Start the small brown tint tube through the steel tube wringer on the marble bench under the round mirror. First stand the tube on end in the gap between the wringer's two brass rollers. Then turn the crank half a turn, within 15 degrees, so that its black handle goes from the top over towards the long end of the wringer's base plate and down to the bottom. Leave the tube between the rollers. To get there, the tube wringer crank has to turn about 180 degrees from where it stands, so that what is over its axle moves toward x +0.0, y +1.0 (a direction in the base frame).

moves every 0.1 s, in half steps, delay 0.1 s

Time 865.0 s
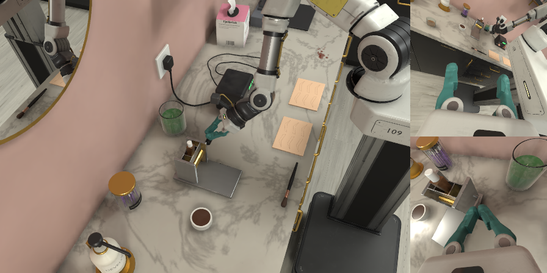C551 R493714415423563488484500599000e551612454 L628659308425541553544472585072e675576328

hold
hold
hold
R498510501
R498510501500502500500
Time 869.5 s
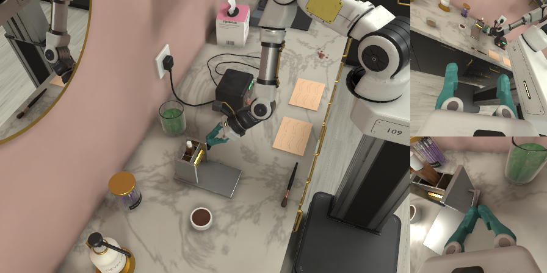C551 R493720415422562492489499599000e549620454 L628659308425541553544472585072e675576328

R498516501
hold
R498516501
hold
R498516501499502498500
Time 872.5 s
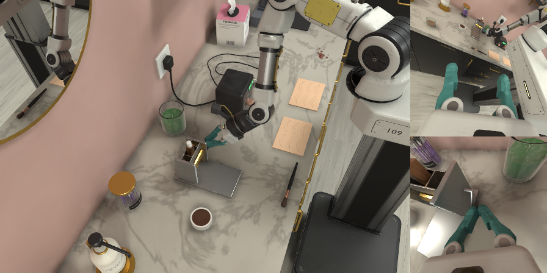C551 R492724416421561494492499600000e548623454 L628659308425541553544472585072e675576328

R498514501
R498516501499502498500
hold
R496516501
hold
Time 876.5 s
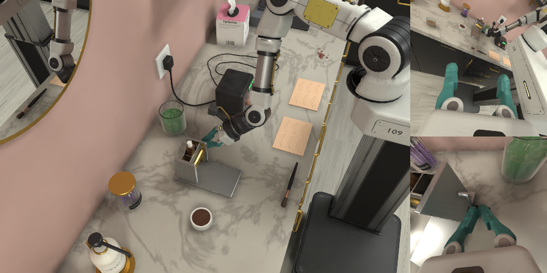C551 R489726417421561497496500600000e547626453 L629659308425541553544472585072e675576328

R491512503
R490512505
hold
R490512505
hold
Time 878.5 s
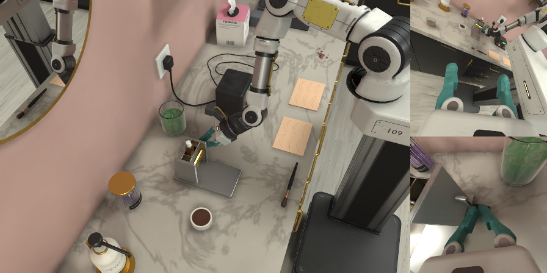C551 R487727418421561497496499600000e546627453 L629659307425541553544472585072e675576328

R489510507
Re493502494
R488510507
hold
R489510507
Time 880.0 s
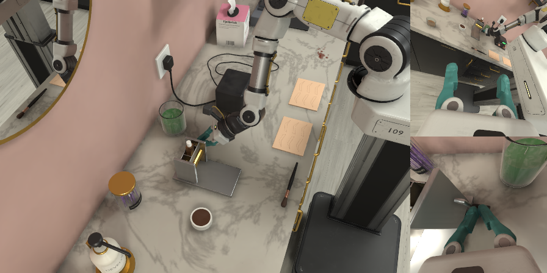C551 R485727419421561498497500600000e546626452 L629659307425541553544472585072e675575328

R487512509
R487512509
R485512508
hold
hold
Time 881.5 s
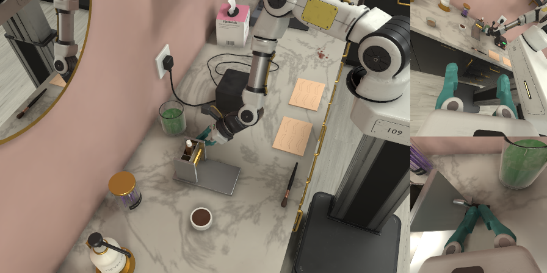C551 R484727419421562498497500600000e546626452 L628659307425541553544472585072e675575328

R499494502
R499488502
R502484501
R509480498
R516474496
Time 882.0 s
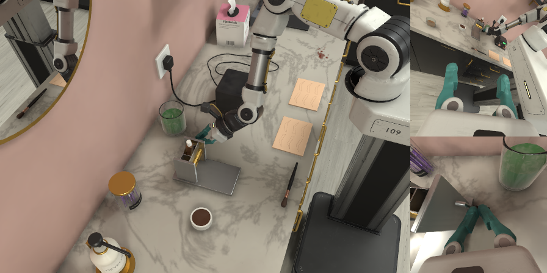C551 R484725419421562498497500600000e546624452 L628659308426541553544472585072e675575328

R521470498
R533464501
R543458504e513454500
R552452507e512440493
R557448506500500500540e520438496
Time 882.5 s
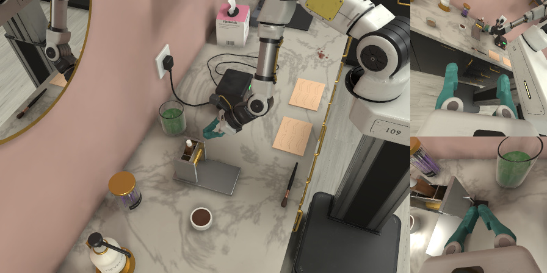C551 R492716419421562498497500600000e549616453 L628659308425541553544472585072e675575328

R552448507500500500540e519438491
R544452507499500502540e513442483
R532460505499500502540
R520468504500500500540
R510480501502500501535
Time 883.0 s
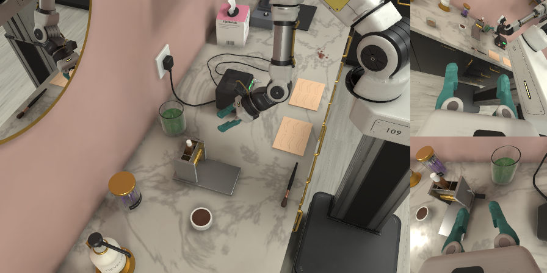C551 R503704421421561498497500600050e553601451 L628659308425541553544472585072e675576328

hold
R502498501500500500500
hold
hold
hold
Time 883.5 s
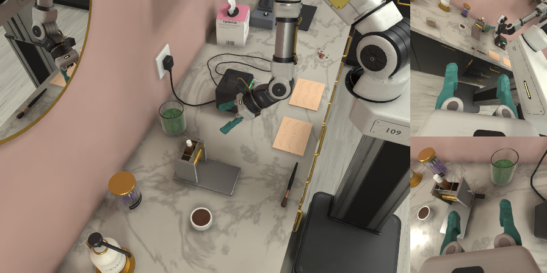C551 R504703421421562498497500600072e554598450 L628659308425541553544472585072e675576328

hold
hold
hold
hold
hold
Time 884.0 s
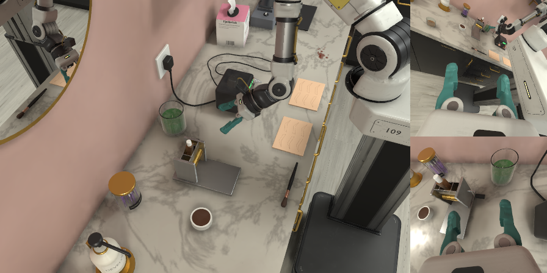C551 R504703421421562498497500600072e554598450 L628659308425541553544472585072e675576328

hold
hold
hold
hold
hold
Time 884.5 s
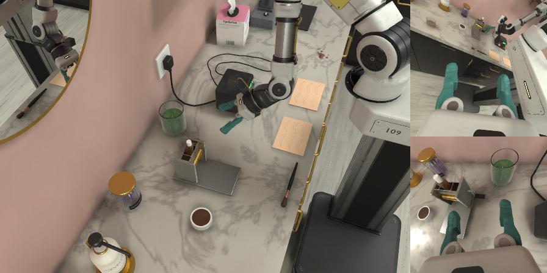C551 R504703421421562498497500600072e554598450 L628659308425541553544472585072e675576328

done
